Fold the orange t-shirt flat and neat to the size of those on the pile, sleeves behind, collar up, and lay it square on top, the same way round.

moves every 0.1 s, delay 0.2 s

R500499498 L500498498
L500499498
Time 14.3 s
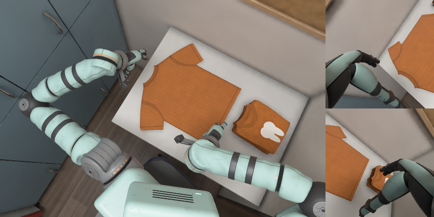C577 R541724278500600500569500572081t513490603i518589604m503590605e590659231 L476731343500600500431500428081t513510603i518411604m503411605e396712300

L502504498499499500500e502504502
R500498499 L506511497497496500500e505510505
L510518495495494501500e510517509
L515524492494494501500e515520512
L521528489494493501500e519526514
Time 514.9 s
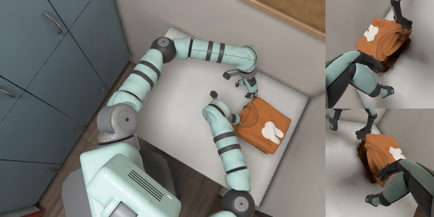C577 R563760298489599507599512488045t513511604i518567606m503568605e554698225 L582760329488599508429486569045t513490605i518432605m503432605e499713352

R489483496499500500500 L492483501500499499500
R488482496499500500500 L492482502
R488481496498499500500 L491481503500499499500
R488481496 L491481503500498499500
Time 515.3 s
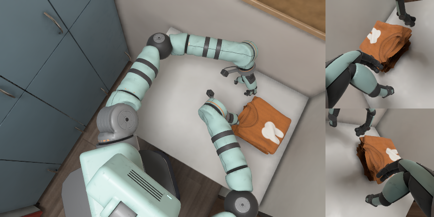C577 R559753297489599506599512488045t513511604i518567606m503568605e554692225 L579753330490599508428488568045t513490605i518432605m503432605e496710354

R487481496499500500500 L491481503
R488482497499500500500 L492481502500499500500
R489483497 L493482501500499499500
R490484496499500500500 L493484502500499499500
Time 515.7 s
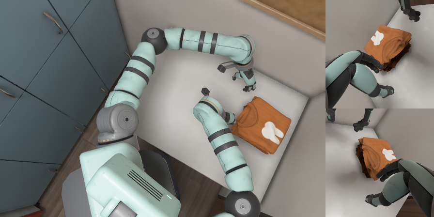C577 R554746296489599504599511489045t513511604i518567606m503568605e552685225 L576746332491599507426488566045t513490605i518432605m503432605e492705356

R490485496498499499500 L493486502500499500500
R491487497e497496502 L494487501500499500500
R493490498e499501501 L495489500
R497494498e500503501 L497493500
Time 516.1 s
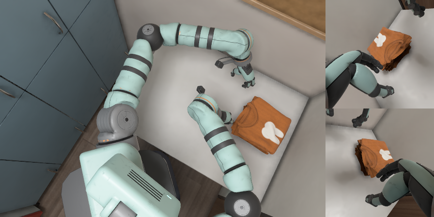C577 R549739295490600502599510489045t513511604i518567606m503568605e551681226 L573739334492599507425489565045t513490605i518432605m503432605e489702357

R499497498e499502502
hold
hold
hold
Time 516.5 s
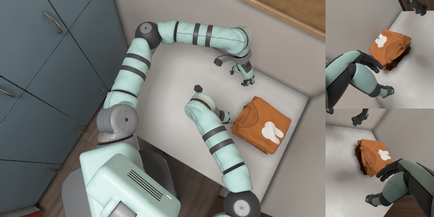C577 R548738295490599501599510489045t513511604i518567606m503568605e551681226 L572737334492599507425489565045t513490605i518432605m503432605e488701357

hold
hold
R500498499
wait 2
Lt500499500
Lt513495500i501491500m500496501
Lt535475494i502476495m500483502
Lt545456481i503460486m500464497
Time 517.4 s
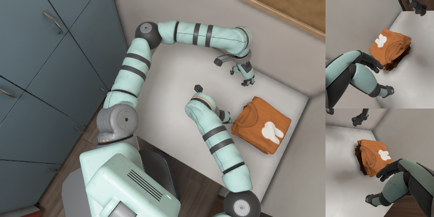C577 R549738295490599501599510489045t513511604i518567606m503568605e551681226 L572738334492599507425489565045t515488605i518431606m503432605e488701357

Lt532442467i504458479m500450485
Lt505444461i503474484m500461483
Lt489461472i501489491
Li500496496m500491492
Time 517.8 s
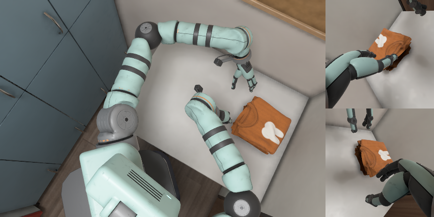C577 R549738295490599501599510489045t513511604i518567606m503568605e551681226 L572738334492599507425489565037t562433576i522385588m503383596e488701357

Lt494493495i500495495m500494495
L500498498t495498500
L503499495499499499500m500497497
L507500492498499498500t497499501i500499498
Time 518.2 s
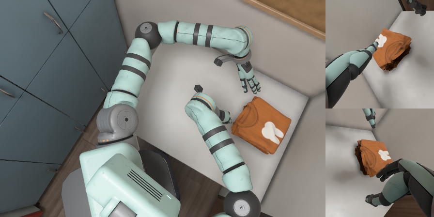C577 R549738295490599501599510489045t513511604i518567606m503568605e551681226 L572737334492599507425489565025t549413562i522380582m503373587e489701357

L511501489498500498500i500500499
L513502488499500497500
L513503486498500497500
L514504484497500496500
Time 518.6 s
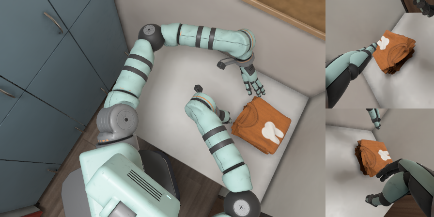C577 R549738295490599501599510489045t513511604i518567606m503568605e551681226 L577739330495600504424493564025t547413563i522380581m503371586e492703356

L515505483497500496500
L516507482497500496500t501500500
L517508481497500495500
L516509480497500495500
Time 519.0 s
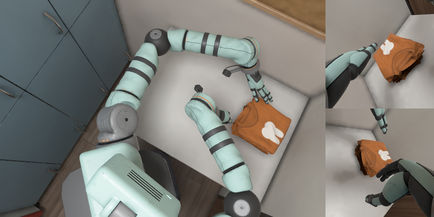C577 R549738295490599501599510489045t513511604i518567606m503568605e551681226 L584742323500600499424500565025t547413563i522380581m503371586e497708353

L515511480497500495500
L515512480496500495500t499499500
L515512479496500495500
L514513479497500495500
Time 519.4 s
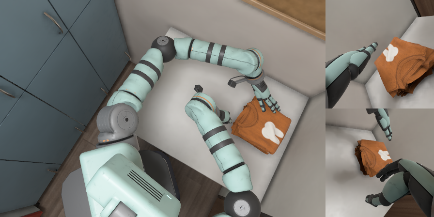C577 R549738295490599501599510489045t513511604i518567606m503568605e551681226 L592747314507600494424509564025t548413563i522380581m503371586e502714350

L513513480497500495500
L511513481496500495500
L510514482497500496500
L509514483498500497500
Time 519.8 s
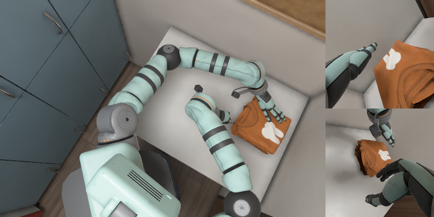C577 R549738295490599501599510489045t513511604i518567606m503568605e551681226 L598754305514598488425518563025t546413562i522380581m503371586e506721345

L507514484498500497500e507510491
L506514485
L504514486499500498500
L503512487499500498500
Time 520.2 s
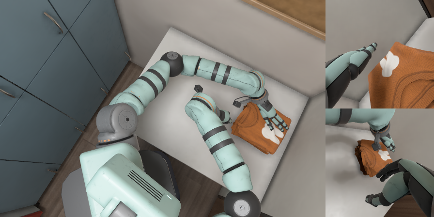C577 R549738295490599501599510489045t513511604i518567606m503568605e551681226 L602761299517597485426523563025t546413562i522380581m503371586e509726341

L503510489499500498500
L502508492
L500504495
hold
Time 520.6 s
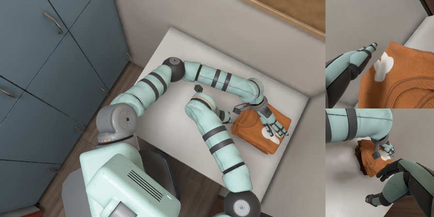C577 R549738295490599501599510489045t513511604i518567606m503568605e551681226 L604767294519597484426525563025t546413562i522380581m503371586e510730338

hold
hold
L499499499499500499500
L498501499
L497503500499500499500
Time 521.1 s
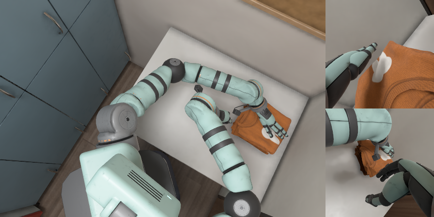C577 R549738295490599501599510489045t513511604i518567606m503568605e551681226 L604767294520597483426526562025t546413562i522380581m503371586e510731338

L497504500
L497504500500500499500
L497503500499500498500
L498503500
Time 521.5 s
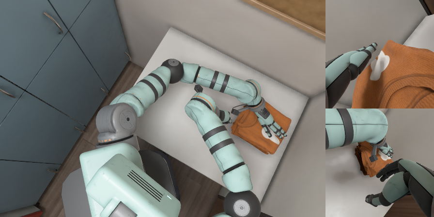C577 R549738295490599501599510489045t513511604i518567606m503568605e551681226 L603769294521596482427528562025t546413562i522380581m503371586e508732338

L498504499
L499503498
L499502498
L499502499
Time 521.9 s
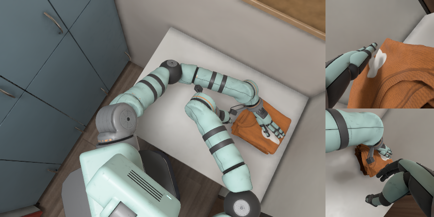C577 R549738295490599501599510489045t513511604i518567606m503568605e551681226 L603772295522596481427529562025t546413562i522380581m503371586e507734338

L499502499
L499502499
L499503499
L499503498
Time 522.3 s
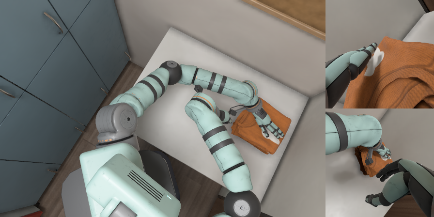C577 R549738295490599501599510489045t513511604i518567606m503568605e551681226 L603773295522596481427529562025t546413562i522380581m503371586e507735337

L500503498
L500503499
L499502499
L499502499
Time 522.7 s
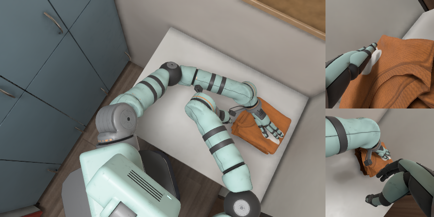C577 R549738295490599501599510489045t513511604i518567606m503568605e551681226 L603775294522596481427529562025t546413562i522380581m503371586e507736337

L499502499
L499502499
L499502499
L499502498
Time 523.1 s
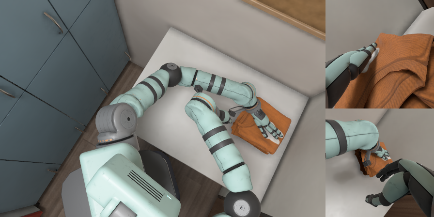C577 R549738295490599501599510489045t513511604i518567606m503568605e551681226 L603777295522596481427529562025t546413562i522380581m503371586e507737336

hold
L499499499
hold
hold
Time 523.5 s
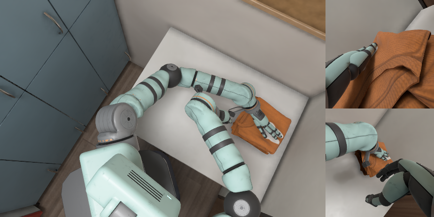C577 R549738295490599501599510489045t513511604i518567606m503568605e551681226 L603778295522596481427529562025t546413562i522379581m503371586e507738336

L499496499
L499494498
L500492498
L500490499
L499489499
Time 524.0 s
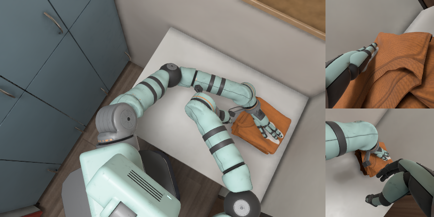C577 R549738295490599501599510489045t513511604i518567606m503568605e551681226 L603777294522596481427529562025t546413562i522379581m503371586e507737336

L499489499
L499489499
L499489499
L500489498501500501500
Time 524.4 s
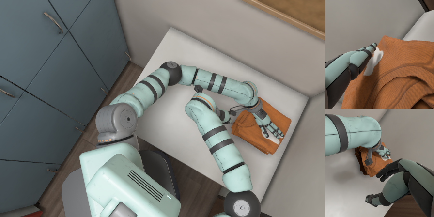C577 R549738295490599501599510489045t513511604i518567606m503568605e551681226 L603773295522596481427529562025t546413562i522379581m503371586e507735338

L501489497
L501490498501500501500
L501492498501500501500
L501493498501500501500
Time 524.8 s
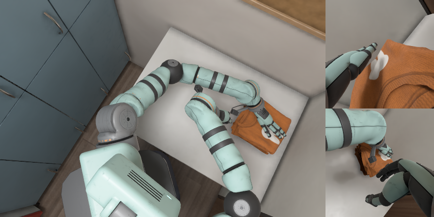C577 R549738295490599501599510489045t513511604i518567606m503568605e551681226 L603769294521596482427528562025t546413562i522379581m503371586e508732338

L501494498501500501500
L500496498
hold
hold
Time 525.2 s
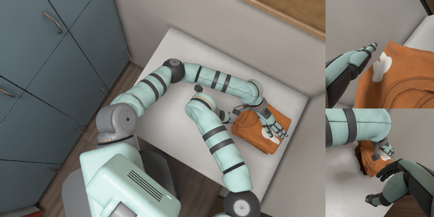C577 R549738295490599501599510489045t513511604i518567606m503568605e551681226 L604767294519597483426526562025t546413562i522379581m503371586e510731338

hold
Rt500495500i500505500m500505500 L497494501501500501500
R498498498t500490500i500511500m500510500 L495489504502500502500
R497498498t500485500i500516500m500515500 L493487506502500502500
R497498498500499500500t500484499i500515499m500516500 L491485507502500503500
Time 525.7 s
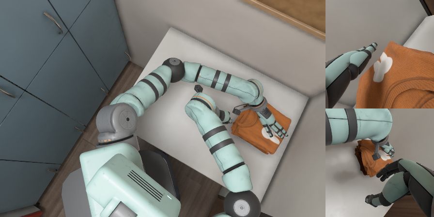C577 R548737295490599501599510489053t513507605i518572606m503572605e551681226 L603765295518597484426524563025t546413562i522379581m503371586e509729339

R497498498 L489484509503500503500
R497498497i500505499 L489483511503500504500
R496498497500499499500 L488483512503500504500
R496498498 L486483513503500504500
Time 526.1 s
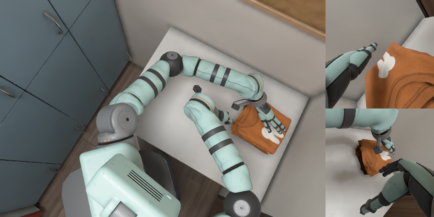C577 R547737295490599501599510490081t513491604i518587605m503588606e551680226 L599759300514598488425518563025t546413562i522379581m503371586e507724343

R496498498 L485483516503500504500
R496498498500499500500 L484483518503500504500
R496498498 L483483518503500503500
R496498497500499499500 L483483519503500503500
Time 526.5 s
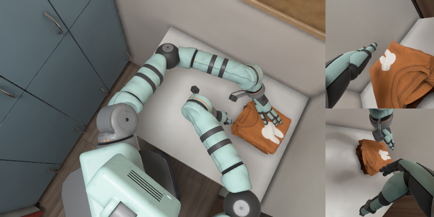C577 R546737294491600501599509492081t513491603i518588605m503588605e550680226 L592752307508599493424511564025t546413562i522379581m503371586e503717348

R496498497 L482483520503500504500
R496497498 L482484521502500504500
R496497498500499500500 L482485521502500503500
R496498498 L482486521503501503500
